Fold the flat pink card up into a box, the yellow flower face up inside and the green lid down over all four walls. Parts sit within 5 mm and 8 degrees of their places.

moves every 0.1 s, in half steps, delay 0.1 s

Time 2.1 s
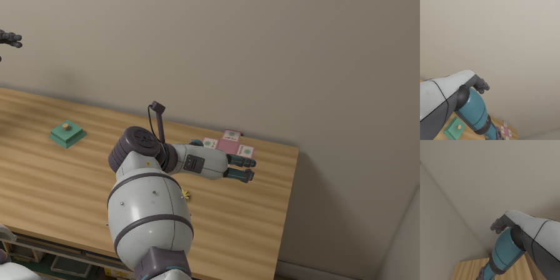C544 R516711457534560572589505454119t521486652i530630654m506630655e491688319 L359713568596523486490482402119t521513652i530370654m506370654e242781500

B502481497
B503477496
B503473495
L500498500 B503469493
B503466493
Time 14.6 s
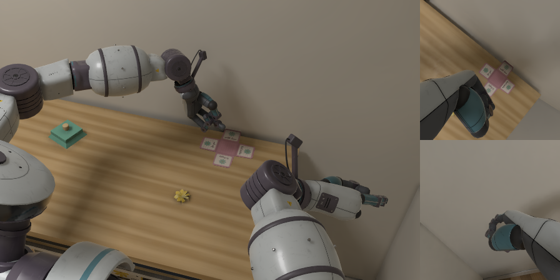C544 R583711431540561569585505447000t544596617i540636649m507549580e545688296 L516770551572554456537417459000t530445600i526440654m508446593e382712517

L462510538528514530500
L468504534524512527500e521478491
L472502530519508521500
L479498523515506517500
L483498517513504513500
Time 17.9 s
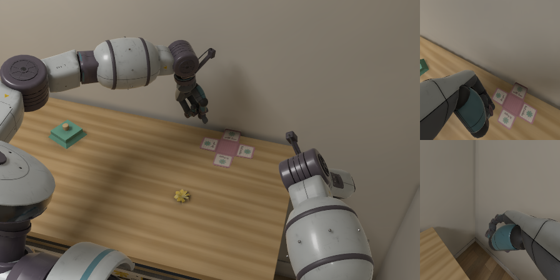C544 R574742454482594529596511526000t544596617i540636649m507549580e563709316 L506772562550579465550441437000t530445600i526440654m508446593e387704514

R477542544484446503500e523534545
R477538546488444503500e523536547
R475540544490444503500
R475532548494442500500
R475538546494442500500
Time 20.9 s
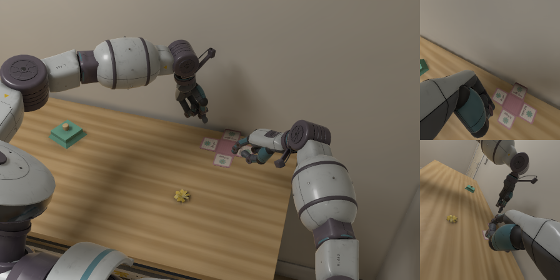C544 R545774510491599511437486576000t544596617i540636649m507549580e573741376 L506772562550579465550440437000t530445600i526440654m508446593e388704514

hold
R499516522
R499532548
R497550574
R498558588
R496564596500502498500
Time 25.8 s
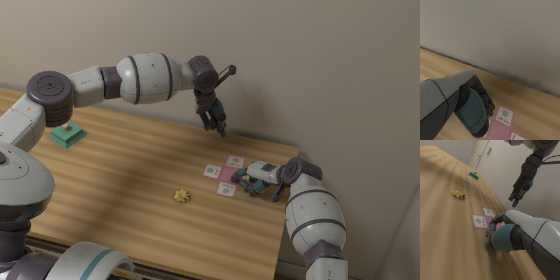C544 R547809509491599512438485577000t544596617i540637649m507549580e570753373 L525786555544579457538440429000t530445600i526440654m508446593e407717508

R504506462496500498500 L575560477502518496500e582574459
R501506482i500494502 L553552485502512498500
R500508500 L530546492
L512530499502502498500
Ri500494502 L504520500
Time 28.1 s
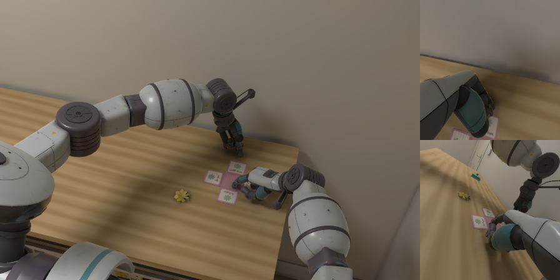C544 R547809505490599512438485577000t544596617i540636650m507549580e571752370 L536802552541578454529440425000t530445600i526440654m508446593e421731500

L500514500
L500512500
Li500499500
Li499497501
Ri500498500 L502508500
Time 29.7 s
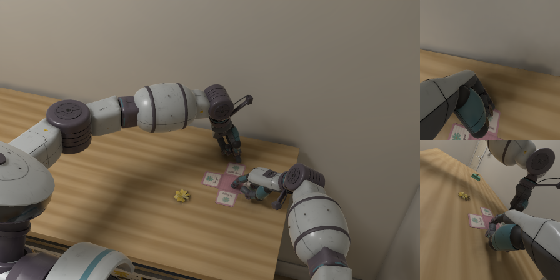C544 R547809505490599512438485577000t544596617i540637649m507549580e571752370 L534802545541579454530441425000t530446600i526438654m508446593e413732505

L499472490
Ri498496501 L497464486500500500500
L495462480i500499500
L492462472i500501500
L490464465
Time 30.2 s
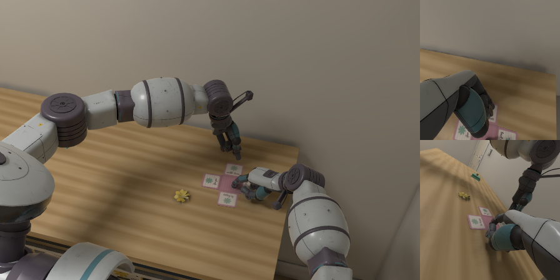C544 R547809505490599512438485577000t544596617i540637649m507549580e571752370 L533792540542579455530441425000t530446600i526439654m508446593e409727507

L487476453i500501500
Ri499495502 L485490447
L485506447
L485518455
L490528465
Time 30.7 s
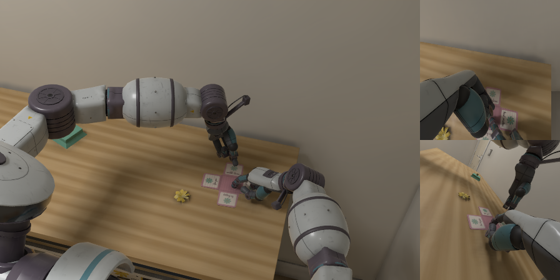C544 R547809505490599512438485577000t544596617i540637649m507549580e571752370 L529791528542579455530441425000t530446600i526440654m508446593e401725511

L495526478
L502502502
L505476520500498500500
Ri499495503 L497470516500486500500
L484482501498472502500
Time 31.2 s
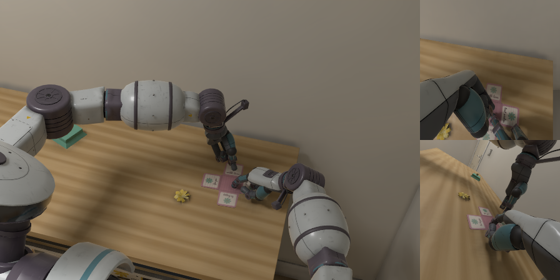C544 R547809505490599512438485577000t544596617i540637649m507549580e571752370 L529790528543579456532441426000t530446600i526440654m508446593e400724511

Ri499494502 L478488493498464502500
R500508500i499497501 L479488491498462502500
R500500500i499497501e502490502 L479490491498462502500
R502492498i499495502 L479490491498462502500
R502482500i499496501 L479488491498462502500
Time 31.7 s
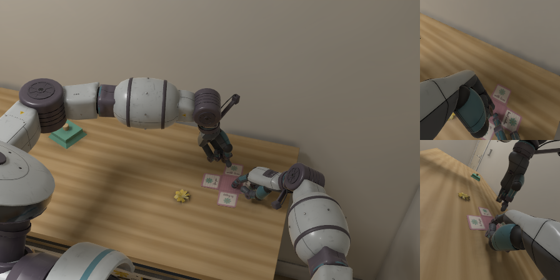C544 R547808505491599511438485577000t544596617i540635651m507549580e571751370 L524787526555579472556440442000t530446600i526440654m508446593e396721513

R500476502 L479488489498462502500
R501476508496500500500i500502499 L481490485500462502500
R505482516492500502500i501504499 L483494481500462502500
R508490532486500505500 L487498477498464502500
R511496541480500505500i501502499 L490504475498464502500
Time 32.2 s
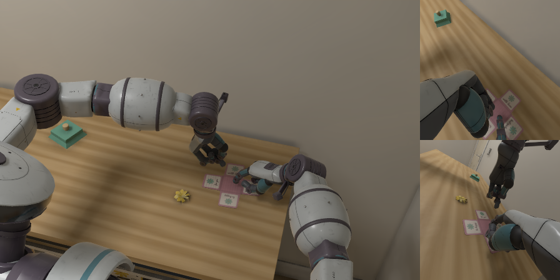C544 R548804508490599506438489578000t544596617i540636650m507549580e571751376 L519785523561579491572440464000t530446600i526440654m508446593e394718514

R509500544480500505500 L494508468498462500500
R508504534484502503500 L496512462498462500500
R505510518 L501516454498462500500
R502514506 L505518446498462502500
R502518498 L506522441498462502500
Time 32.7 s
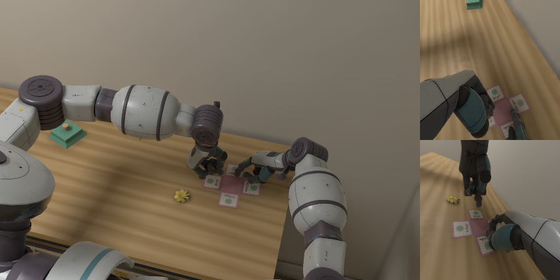C544 R549805515487599495439496579000t544596617i540636650m507549580e568753388 L519788513561579511580440492000t530446600i526440654m508446593e398720512

R500520498500500500500 L508526443498462500500
R500516500 L509528445498462500500
R500514502 L507526445498462500500
R500512500e500496500 L508524443498464500500e535530484
L509530445498464500500e533550482
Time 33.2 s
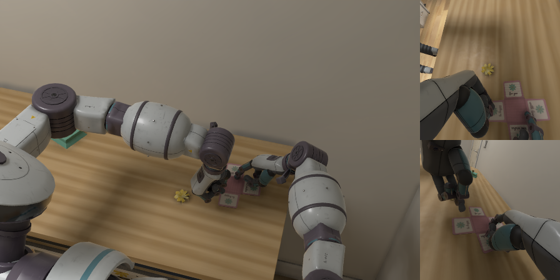C544 R550808515486599496439495579000t544596617i541637649m507549580e568754388 L520794500554579529577440519000t530446600i526440654m508446593e407725509

Ri499499501 L507542457498470500500e525552484
L504548472498478500500
L503538486
L502520496
L500508502500500500500
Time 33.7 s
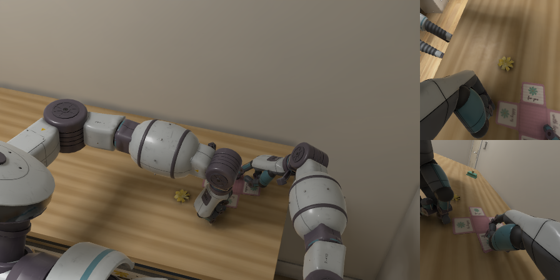C544 R550808515485599496439494579000t544596617i540637650m507549580e568754388 L521803493549579537573440533000t530446600i526442653m508446593e411733506

Ri499499500
hold
Ri499498500 Li499497501
R500506502 L502504504
R500498500 L502496504i499496501
R500488500 L502486504
R500480500i499497501 L500478502i499497501
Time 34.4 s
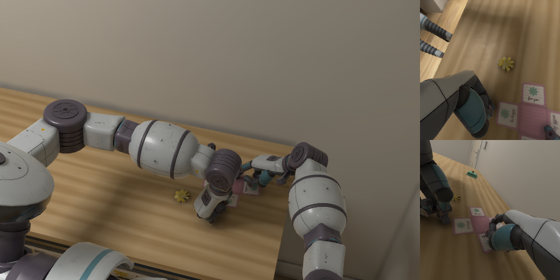C544 R549808515486599495439495579000t544596617i540636649m507549580e568754388 L521802493549579537573440533000t530446600i526440654m508446593e411733506

R498474496500498498500i500499501 L498472502i500499500
R495482476508494496500i501501500 L495472514500508500500i500501500
R489496457518492495500 L490474529500518500500
R487504445522490495500 L483474545500528500500
R487504447520490497500 L479474553502536500500
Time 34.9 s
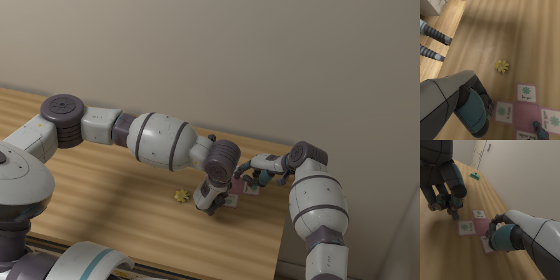C544 R548804509489599502435491576000t544596617i540636650m507549580e570752377 L520796497551579533576440526000t530445600i526440654m508446593e407729508

R492506464512492497500 L478472562502538500500i500501500
R495514484506496500500 L478474562502538500500
R500516498 L478476564502538500500i500501500
R500518500 L480476563502540502500
R500514502 L486478561502540500500
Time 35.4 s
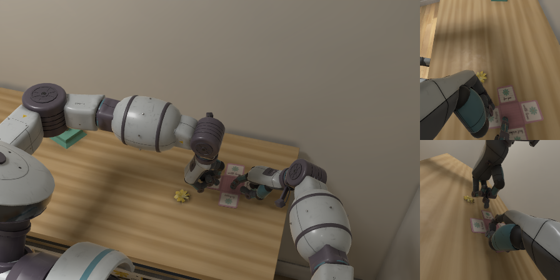C544 R547807503491599510432486572000t544596617i540636650m507549580e571751370 L515789512559579515580440499000t530445600i526440654m508446593e394724514

R500514500e500498504 L492482557502538500500
R500514500 L500492556502538500500
R500514500 L509498556502538500500
L517508555502538500500
R502510500 L525512553502538498500
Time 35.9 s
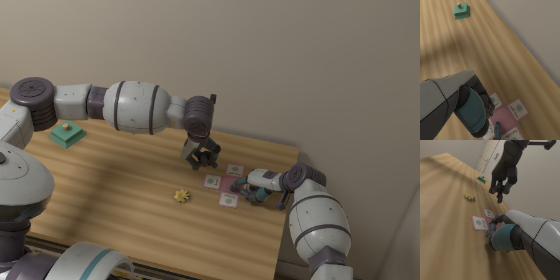C544 R547809503490599511432485572000t544596617i540637649m507549580e571751370 L515786527560579493574441468000t530445600i526441653m508446593e390723515

L533520550502540498500
L539522550502540498500
Ri499498501 L543526547502538498500
L545524547502538498500
Ri499497502 L545526547502538498500
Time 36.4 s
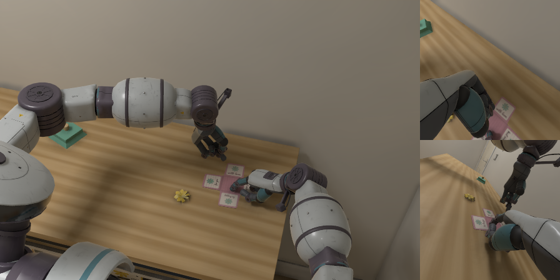C544 R547810503490599511432485572000t544596617i541638649m507549580e571752370 L523791537556579475559441446000t530445600i526441653m508446593e398727512

L545526547502538498500
L543526543502536498500
L539524540504532496500
Ri499498501 L528528528504522498500
L515534515502510498500
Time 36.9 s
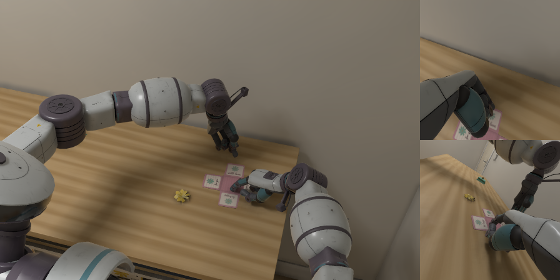C544 R547809503489599511432484572000t544596617i540637650m507549580e571752370 L532797548546579459538441429000t530445600i526441653m508446593e412732505

Ri499498500 L508528505502504498500
Ri499499500 L502522502
Ri499497501 L502516500
Ri499496501 L500516500500498500500
hold
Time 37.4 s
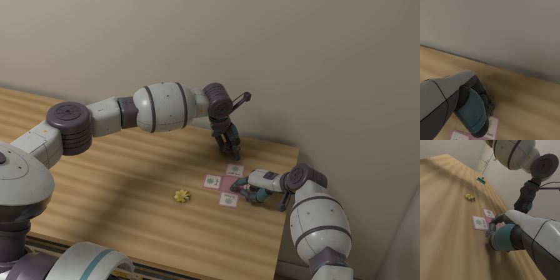C544 R547809503489599511432485572000t544596617i540637649m507549580e571752370 L534803549545579458536441428000t530445600i526442653m508446593e413735504

hold
Li500498501
R500508500i499496502 L502504500i500497501
L502504498
Ri500496502 L497506488i499497501
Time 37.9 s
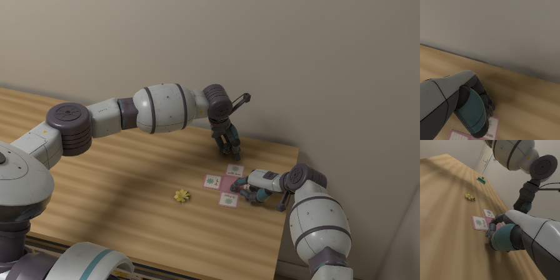C544 R547809503489599511432485572000t544596617i540637649m507549580e571752370 L534803549545579458536441428000t530446600i526442653m508446593e413735504

R502510502 L493508476i499497501
L490508473i499496501
R500510500 L492506474
Ri499496502 L497506482498502502500
L501506486i499496501
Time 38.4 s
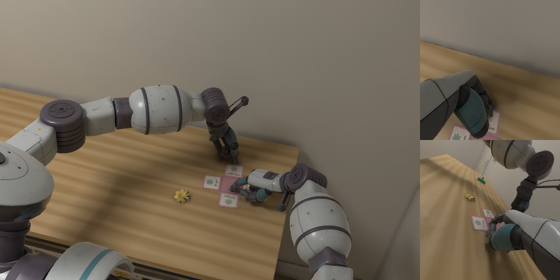C544 R547809503489599511432484571000t544596617i542635650m507549580e571752370 L532802544546579459536441427000t530446600i526441653m508446593e408734507

L503502488i499496501
Ri497498501 L501496486i499496501
Ri497498500 L501484486
Ri496498500 L501474484
L501466480i499500500
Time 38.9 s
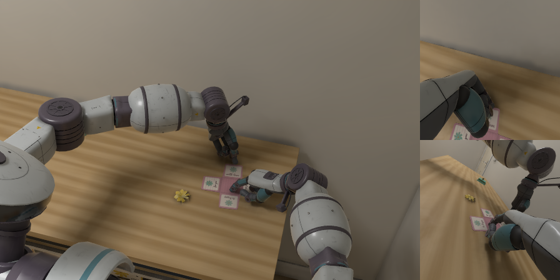C544 R547809503489599511431484571000t544596617i541635650m507549580e571752370 L532799542545579458536441427000t530445600i525437655m508446593e408733508

Ri497498501 L497462476i499500500
L494460470i500501500
L492464462i500502499
L491476452i500503499
L489488447
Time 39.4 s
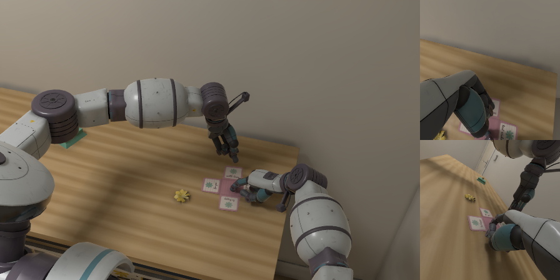C544 R547809503489599511432484571000t544596617i539636649m507549580e571752370 L530790533545579458536441427000t530445600i526440654m508446593e403728510

L491506446i500501500
L491518452i500501500
L492528464
L495526478
L502504500
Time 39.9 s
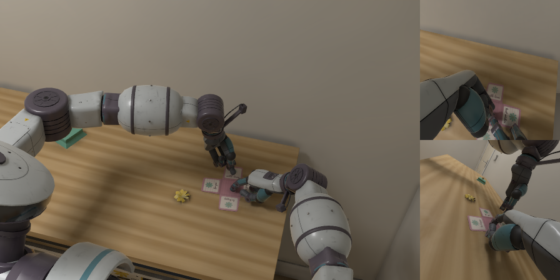C544 R547809503489599511432484571000t544596617i539636649m507549580e571752370 L528794522545579458536441428000t530445600i526440654m508446593e399729512

Ri499497502 L505478520500498500500
L497470516500486500500
L484480501498472502500
Ri499498501 L479488491498464502500
L477490491498462502500
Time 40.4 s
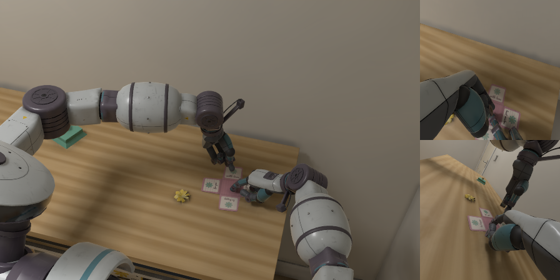C544 R547809503489599511432484571000t544596617i540636650m507549580e571752370 L526789524551579465547441435000t530445600i526440654m508446593e397726513

R500502502i500499500 L479490491498462502500e486482505
R500492500i499498500 L479490491498462502500
R500482500i500499500 L481488489500462502500
R500476502i500499500 L481488487500462502500
R501478508496500498500i501501500 L483490483498462502500
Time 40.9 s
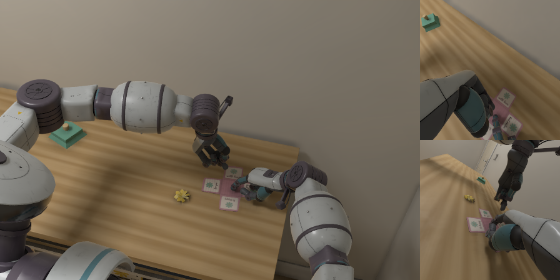C544 R547806504490599510432486572000t544596617i540635650m507549580e571751370 L521785522560579486568441458000t530445600i526440654m508446593e394722514

R503484516490500501500 L485494479498462502500
R506492532484500503500 L489498477498462500500
R511494543480500503500 L492502472498462500500
R509500544480500503500 L496508468498462502500
R506502534484502503500 L500512462498464502500
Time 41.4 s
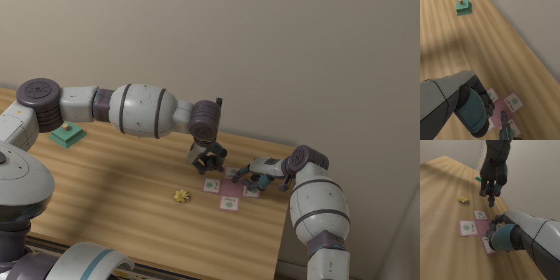C544 R548804511488599497432494573000t544596617i540636650m507549580e569753385 L518785516561579504578440482000t530445600i526440654m508446593e396722513

R503510518 L505516454498464500500
R502516506 L509520447498462500500
R500518500 L510524443498462500500
R500518500 L512524443498462500500
R500516500 L513524445498462500500
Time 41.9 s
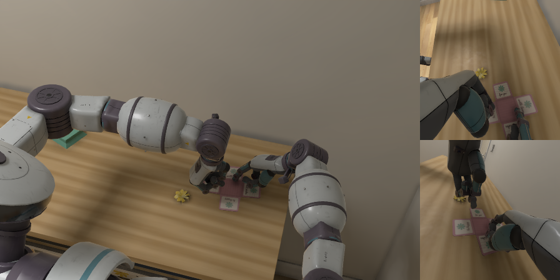C544 R549807513487599494433496574000t544596617i540636650m507549580e568755389 L520791504557579523579440509000t530445600i526440654m508446593e404726510

R500516500i500501499e502496502 L513526445498462500500
Re502494502 L513528445498462500500
R500512500498500498500i499500500 L513530447498464500500
L511538459498470500500
L508548471498478500500
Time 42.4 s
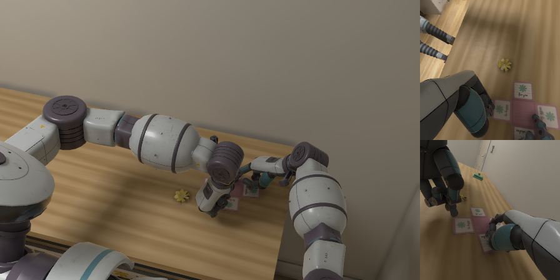C544 R549808513486599495433494574000t544596617i541637649m507549580e568754388 L523798491547579539572440535000t530445600i526440654m508446593e413732505

Ri499498501 L503540486
L500522496
L500508502500500500500
Ri499498501 Li500499500
hold
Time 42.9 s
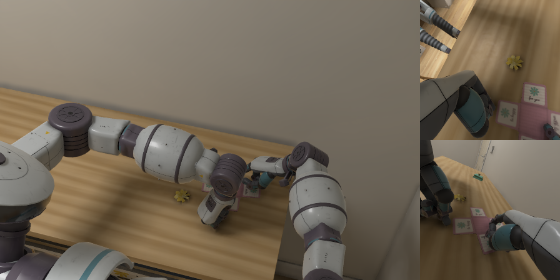C544 R549808513486599495433494574000t544596617i540637649m507549580e568754388 L523803489545579541570440539000t530445600i526443653m508446593e415735503

Ri499498501 Li500499500
R500508500 L500500502
R500500500 L500492502i499497501
R500490500 L502482502i499497502
R500480500i499498500 L502474502i500501500
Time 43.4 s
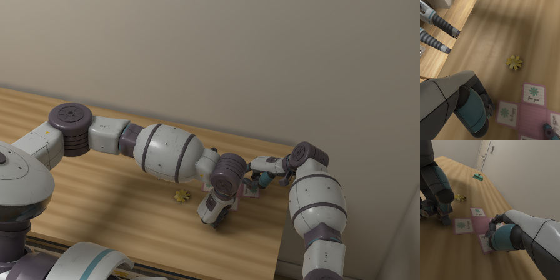C544 R549808513486599494433495574000t544596617i540636650m507549580e568754388 L523802489545579541570440539000t530445600i526441653m508446593e415734504

R500476496500498496500 L498474502500502500500i500502500
R496484474508496498500i500501500 L493474514500510500500i500500501
R493496450518494497500i501502500 L486476529500518500500i500499500
R494502438522494495500 L481476543500528500500
R493502444520494497500 L477476550502536500500i500501500
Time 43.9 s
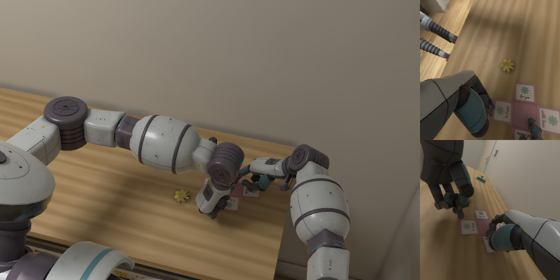C544 R548804504490599505429489570000t544596617i540636650m507549580e570751376 L521795495551579533575440527000t530445600i526441653m508446593e410730507

R494508464514496499500 L474474560502538502500i500502500
R497516486 L472476562502540502500i500500501
R500518498 L474476562500540500500
R500516502 L476478562500540500500
R500514500 L480478559502538500500
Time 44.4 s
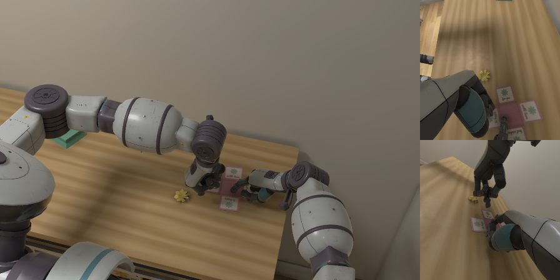C544 R547808501490599510429486569000t544596617i540636650m507549580e571751369 L515789509559579516580440501000t530445600i526441653m508446593e397725513

R500514498 L486482557502538500500
R500516498 L496490556502540500500i500501500e473484510
R500516500 L504498556502540500500
Ri500499500 L513504553502540500500i499500500
L521510555502538498500i500501500
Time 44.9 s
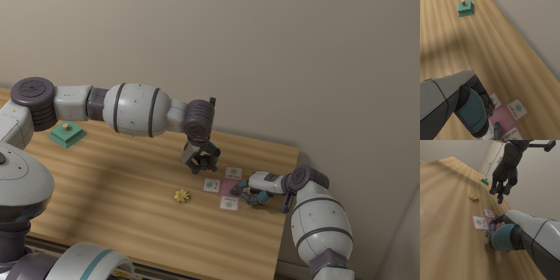C544 R547810501489599510429485569000t544596617i540638649m507549580e571752369 L514786522561579496576441472000t530445600i526440654m508446593e390722515

Ri500497501 L531518554502538498500i500501500
L535524552502540498500
Ri500496501 L539526550502540498500
L541526552502538498500
Ri500496502 L543524551502538498500
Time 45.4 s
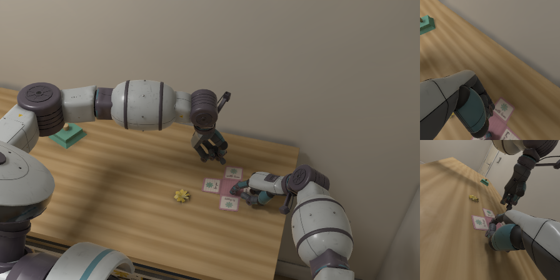C544 R547810501489599511429485569000t544596617i540638648m507549580e571752369 L522792535556579476561441447000t530446600i526440654m508446593e396727513

Ri500496502 L543524549502538498500
L541524546504536498500
Ri499495502 L539524542504534496500
L528530530502524496500
L515536519502512498500
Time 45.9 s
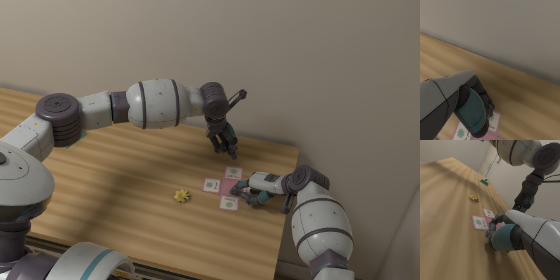C544 R547810501489599511429484568000t544596617i540637649m507549580e571752369 L532799546547579460540440430000t530446600i526440654m508446593e408732508

L508530507502504500500
Ri500494502 L504520502
L502516500
L500516500
hold
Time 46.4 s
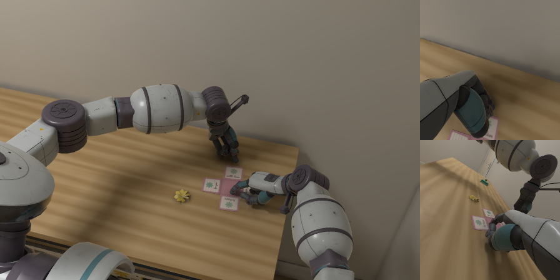C544 R547809501489599511429484569000t544596617i540636649m507549580e571752369 L532803546547579460540441429000t530446600i526442653m508446593e410734506

hold
Li500497501
hold
Ri500495502 L502508496i499496501
L499506486500502500500
L496504474
Ri499494503 L494504468i499495502
